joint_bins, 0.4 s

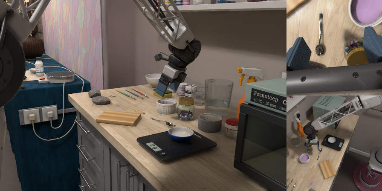R joints -27 14 17 93 25 59 77, 744 438 1037, -16 33 -93, 90 44 0, 94. Camera 132 -453 1319, 47 84 -28, 87 -49 1

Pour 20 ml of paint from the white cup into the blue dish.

123 145 129 113 150 111 154 254
